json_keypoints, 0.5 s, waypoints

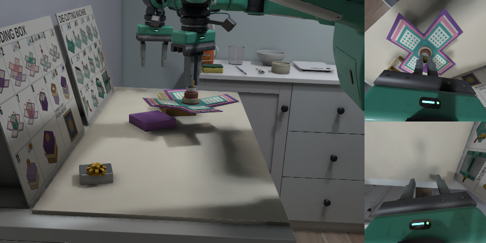R 662 -360 947, 2 0 -100, 93 36 2, 55. L 500 1 975, 0 0 -100, 57 82 0, 11. Camera 398 1105 1213, 10 -95 -30, -99 -12 4
{"right": {"points": [660.0, -360.1, 1066.8, 626.9, -373.3, 946.2, 697.3, -346.5, 947.5]}, "left": {"points": [500.3, 1.8, 1095.4, 509.0, 14.4, 975.3, 491.0, -11.4, 975.4]}}

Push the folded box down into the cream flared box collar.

{"right": {"points": [660.1, -360.4, 1066.8, 626.9, -373.4, 946.2, 697.3, -346.7, 947.4]}, "left": {"points": [550.4, -153.6, 1094.0, 557.7, -145.6, 974.0, 544.1, -162.5, 974.0]}}
